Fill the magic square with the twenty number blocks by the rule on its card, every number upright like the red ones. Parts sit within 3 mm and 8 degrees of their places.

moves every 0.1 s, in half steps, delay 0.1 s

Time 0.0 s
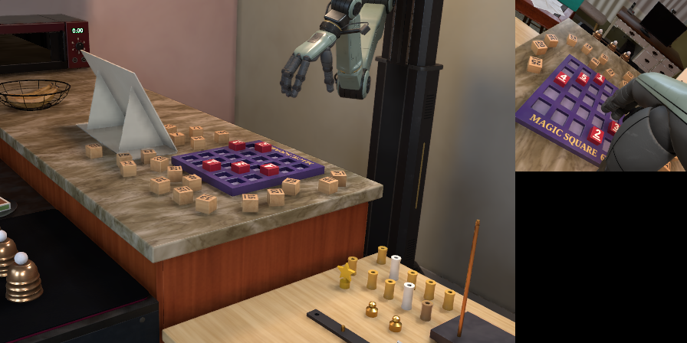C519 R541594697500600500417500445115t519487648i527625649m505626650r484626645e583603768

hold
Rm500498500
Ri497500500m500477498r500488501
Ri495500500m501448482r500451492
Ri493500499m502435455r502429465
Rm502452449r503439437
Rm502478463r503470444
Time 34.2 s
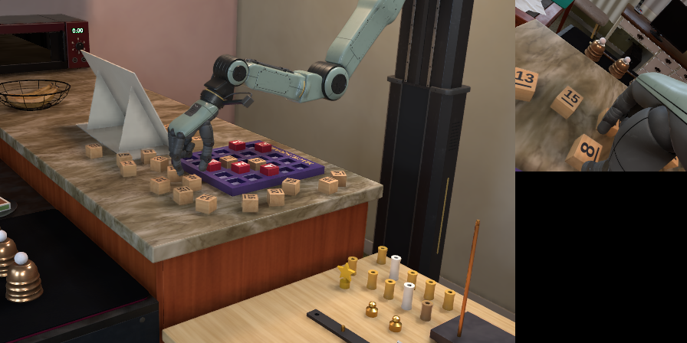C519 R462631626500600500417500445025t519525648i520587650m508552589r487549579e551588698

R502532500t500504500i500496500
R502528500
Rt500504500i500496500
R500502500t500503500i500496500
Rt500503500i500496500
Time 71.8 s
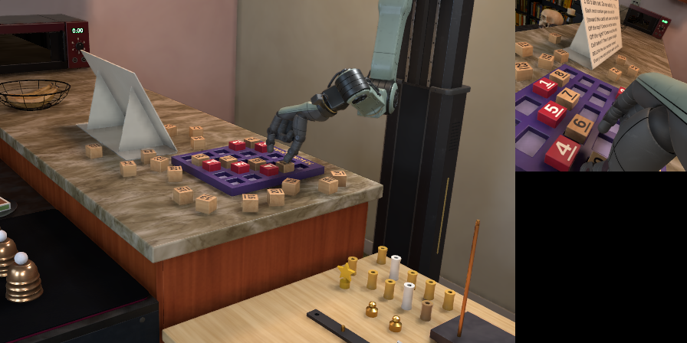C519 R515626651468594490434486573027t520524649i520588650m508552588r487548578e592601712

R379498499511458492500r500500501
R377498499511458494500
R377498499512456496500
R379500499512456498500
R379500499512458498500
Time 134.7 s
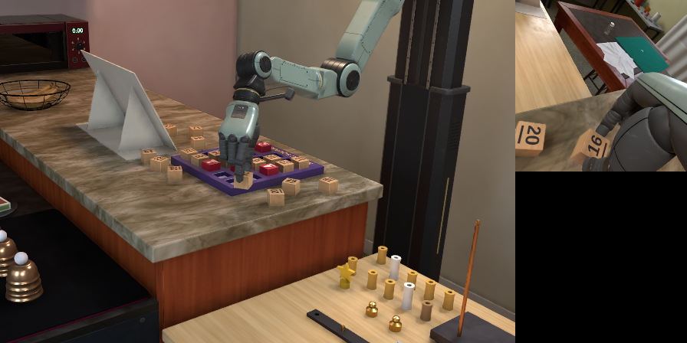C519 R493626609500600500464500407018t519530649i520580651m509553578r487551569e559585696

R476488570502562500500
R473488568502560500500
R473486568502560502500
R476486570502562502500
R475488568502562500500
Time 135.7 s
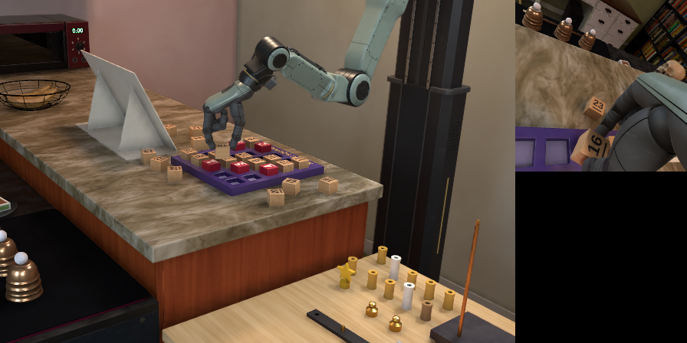C519 R478620649500600499400500503018t519530649i520580651m509553578r487551569e569594707

R475500568504562499500
R473498568502562500500
R473500568502562500500
R474506570504562499500
R475512566504560499500
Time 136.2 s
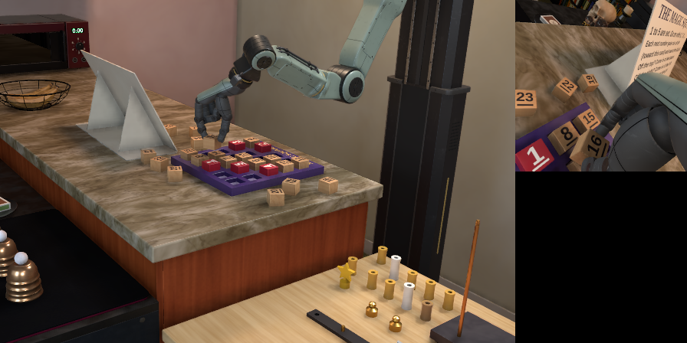C519 R471621668499600500419500558018t520529649i520580651m509553578r487551569e562591705

R478522558502550500500
R482528545502540500500
R491534525502524500500
R497532510
R500522502502502500500
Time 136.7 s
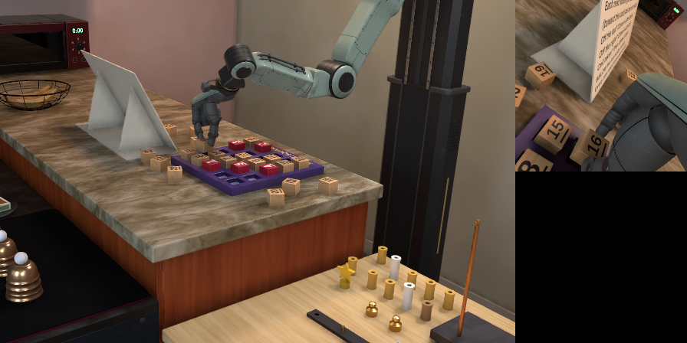C519 R467629678500600501440499580018t520529649i520580651m509553578r487551569e558588705

hold
hold
hold
R500500500500496500500
R502502500500494500500t500508499
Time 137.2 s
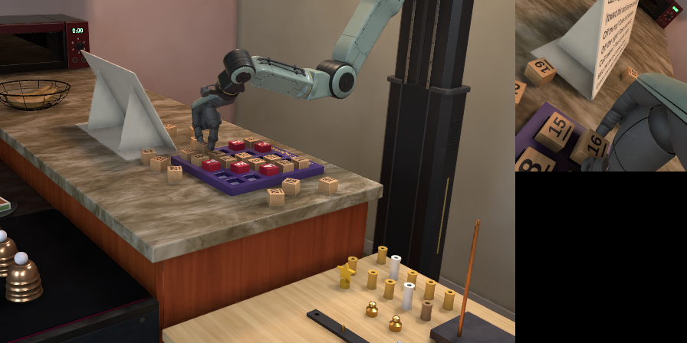C519 R467629678500600501440499580018t520529649i520580651m509553578r487551569e558588705

R502506500
R500508500500498500500
R500508500
hold
R500502500
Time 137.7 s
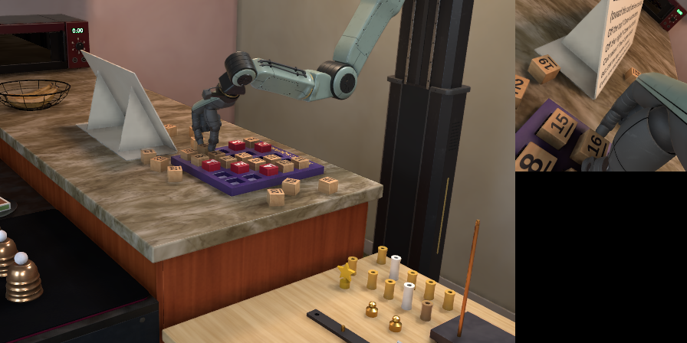C519 R467631678500600501438499579018t520529649i520580651m509553578r487551569e559589705

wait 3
Rt500504499i500496499
R500502500t500501500i500499500
Rt500499500i500501500
R498500502t500499500
R497498505t500499500i500501500
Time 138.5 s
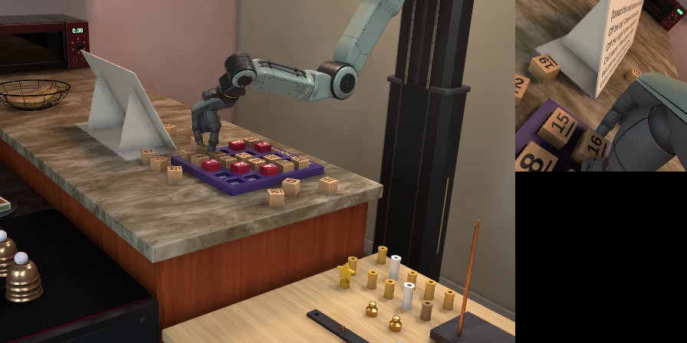C519 R467632678500600501438499579020t520528649i520582651m509553578r487551569e559589705

R497498505t500498500i500501500
R498494502t500495500i499505500m500500501r500500501
R498488502500498500500t500494499i499507499m500499505r500498505
R498480514500490500500t500497499i500505499m500500507r500498507
R497478533500480500500t499500500m499500507r500498508
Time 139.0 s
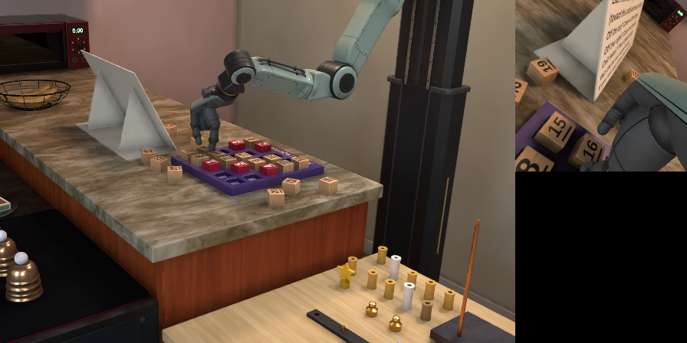C519 R466629680500600501435499576028t520523648i519588650m509552582r487549573e559589707

R490482560500464500500t500502500m499500506r500499506
R485490583498450498500m500500505
R485498593498444500500i499499500m500500503r500500502
R485504593500442500500t500501500
R484508589500444500500
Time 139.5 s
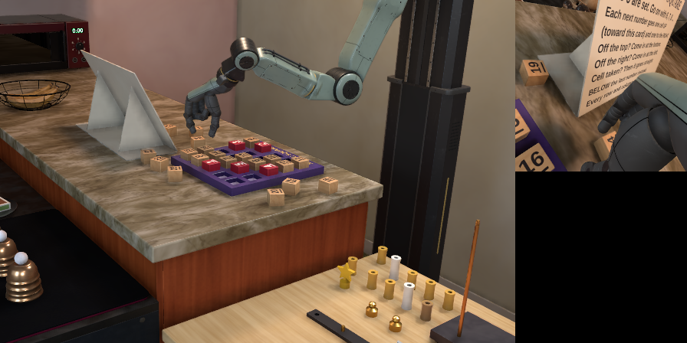C519 R462627701501600501408500540027t520524649i519588650m508553589r487549579e567598723

R484510585500446502500
R485510583500448502500
R487508583500448500500
R487508583500448500500m500500501
R485510581500450500500
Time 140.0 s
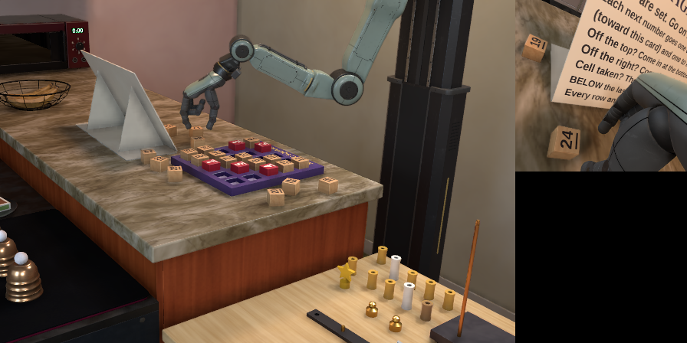C519 R458629724500600500400500491026t520525649i519588650m508552589r487549580e569599736

R485510581500450500500
R487508568498456500500
R493508548500470500500
R496504527500482500500
R499502508
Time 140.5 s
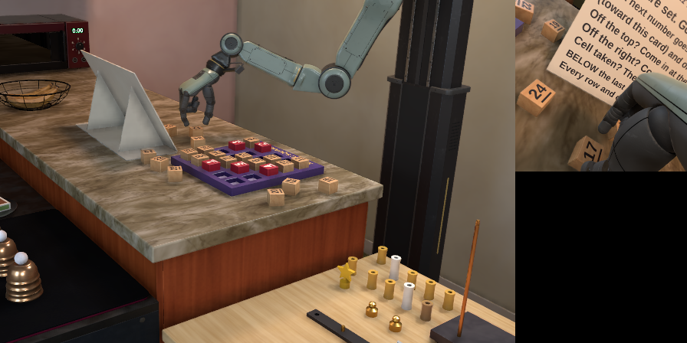C519 R455632740500600500409500458026t520525649i519588650m508552590r487549580e563597744

hold
hold
R500504500
R500520500t500504500i501496500
R500534498t500505500i501495500
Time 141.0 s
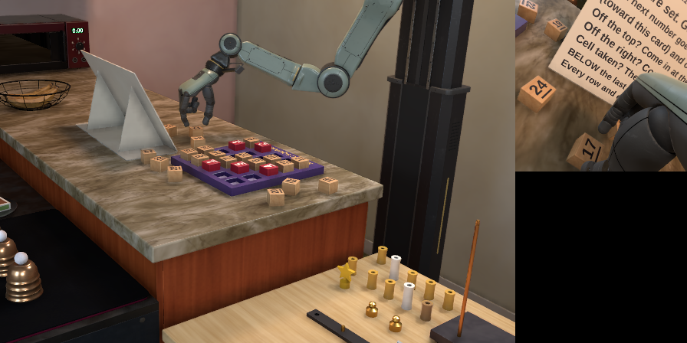C519 R455633740500600500410500457025t520525649i519587650m508552590r487549580e563597745

R500526498
R500512498t500504500i500495500
R500504500t500504500i500495500
Rt500499500i499500500
Rt500503499i500497499m500500499r500500499
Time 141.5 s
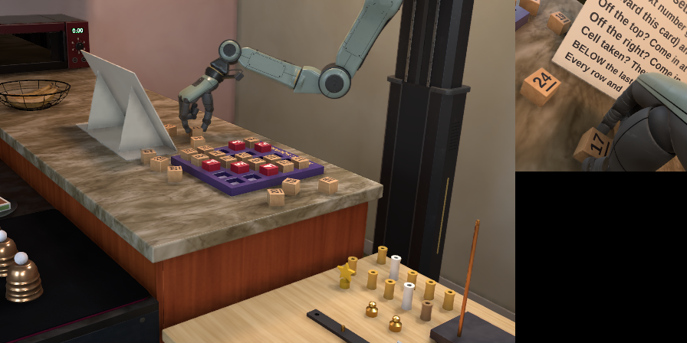C519 R455637740500600500410500457018t520530649i520582650m508552590r487549580e564597744

R500500500t500505499i501494499m500499496r500500496
R500494500i501494499
R500486500t500506499i501494499m500500496r500500496
R500472500t500507499m500500496r500500497
R500462500i500494499m500500496r500500497
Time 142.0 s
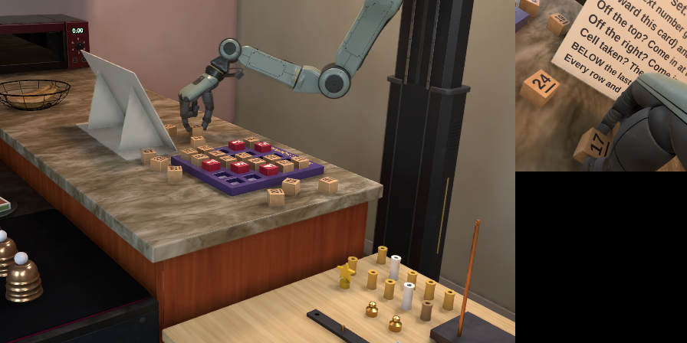C519 R455634740500600500409500458017t519530649i520581650m508552585r487549575e563597744

R500474500m500500496r500500497
Rm500500496r500501497
hold
Rt501506499m500501497r500501498
R501496496
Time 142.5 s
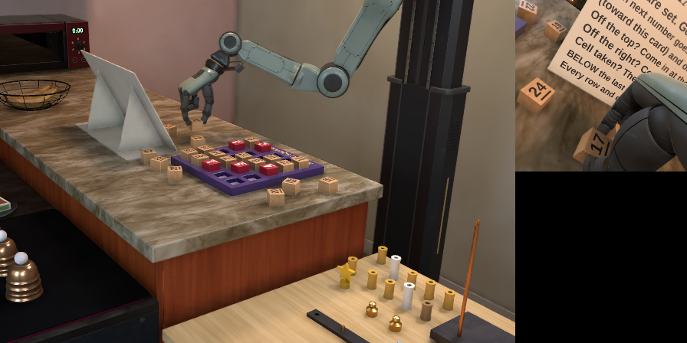C519 R455631740500600500409500457017t519531649i520582650m508552579r487550571e562596745

R506488483500506500500r500501499
R511478464500512500500
R519474433502522500500
R527474403502532500500
R533480388500538500500
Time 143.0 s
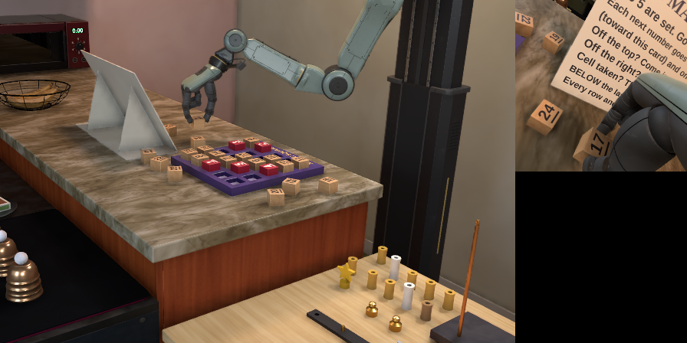C519 R458626729500600500405500470017t520531649i520582650m508553578r487551570e565598741

R534484384500540500500
R534486384500540500500
R534488384500540500500
R532492384500540500500
R532496384500540500500
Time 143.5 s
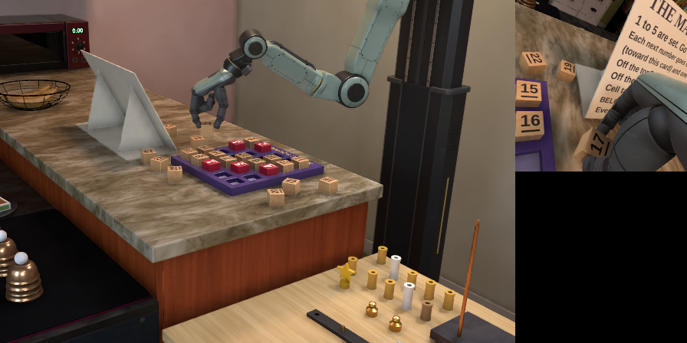C519 R469622694500600501401500511017t520531649i520582650m508553578r487551570e572600725

R532500382498540500500
R532500384498540500500
R534500384500540500500
R534500384500540500500
R532500384500538498500
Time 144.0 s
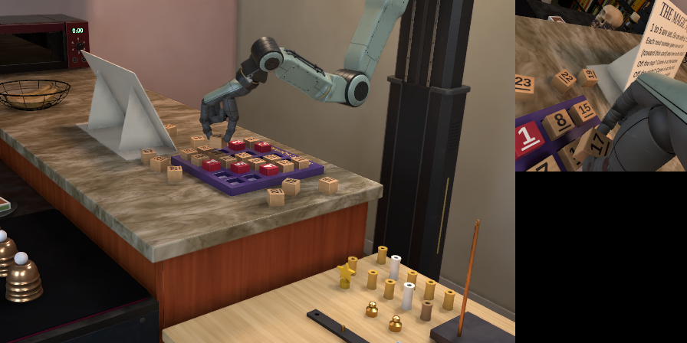C519 R477622665499600501410499544017t520531649i520582650m508553578r487551570e569595710

R530500387500538498500
R530498395500536500500
R527498405500532500500
R525504418498528498500
R519518431498524498500
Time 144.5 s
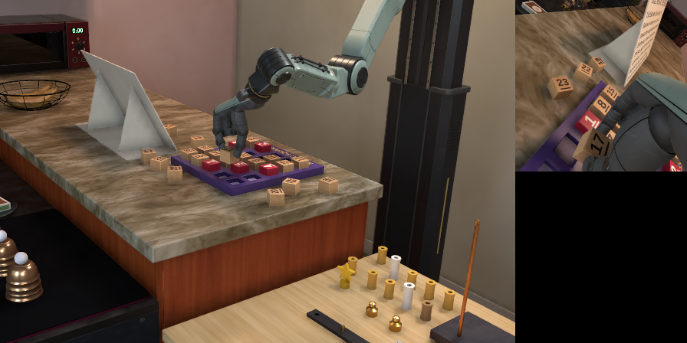C519 R486622637499600502430498572017t520531649i520582650m508553578r487551570e563581686

R514530443498520500500
R509534466498512500500
R506534487
R502522498
R500506500500500500500
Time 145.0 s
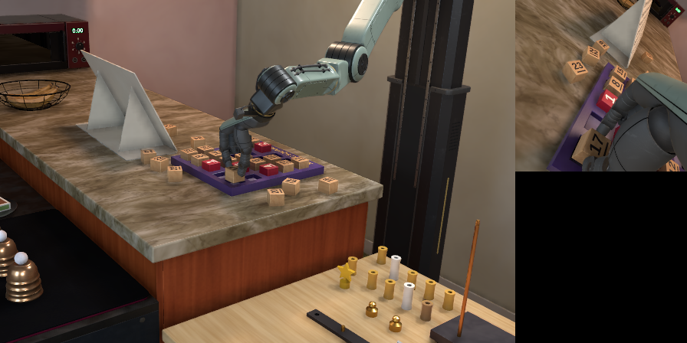C519 R489631626500600501440499580017t520531649i520582650m508553578r487551570e560570674

hold
hold
R500498500
R500496502502500500500
R500502502
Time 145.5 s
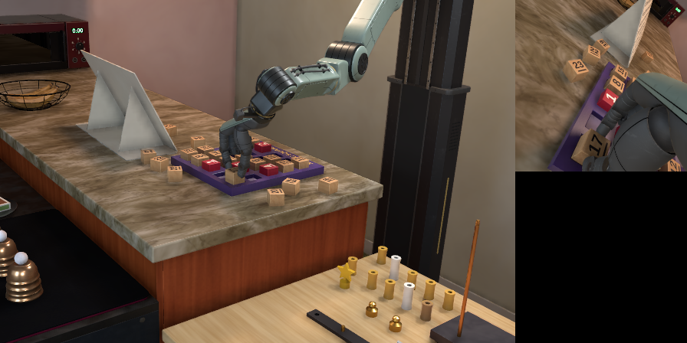C519 R489630626500600501440499580017t520531649i520582650m508553578r487551570e560570674

R500508500
R502512500
R500510500
R500506500
hold
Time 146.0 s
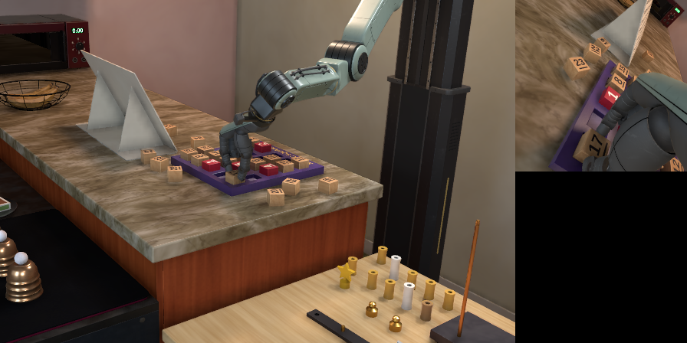C519 R489633626500600502440498580017t520531649i520582650m508553578r487551570e560569674

hold
R500502502t500504499i501495499
Rt500501500i500498500
Rt500499500i500501500
hold
Rt500499500i500501500
R500498500t500499500i500501500
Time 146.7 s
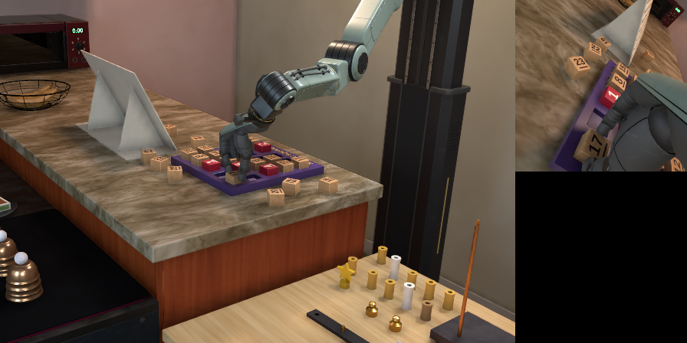C519 R489633626500600502440498580020t520529649i520583650m508553578r487551570e560570674

R500494500t500497500i499503500
R502488500500498502500t500496500i499505500m500499503r500499503
R510476501500492502500i500504500m500500507r500499506
R522466499500484500500i500502500m500499508r500498507
R536476501500472498500m500500507r500499506
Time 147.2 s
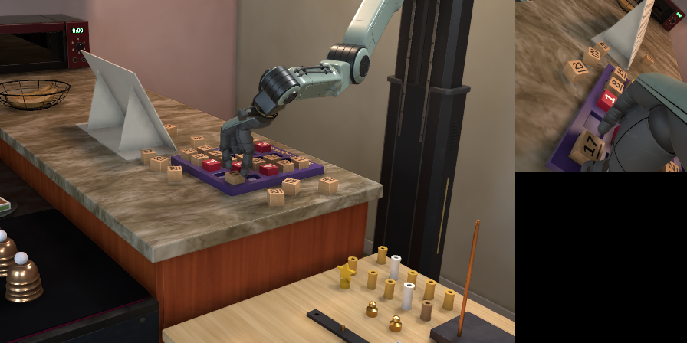C519 R490629626499600502437498577026t519525649i519588650m508552582r487549574e561572675

R547490502500462500500m500500503r500499504
R553498503500456500500m500500503r500500503
R559500504500452500500m500500503
R565502503500448500500
R569504502500444498500
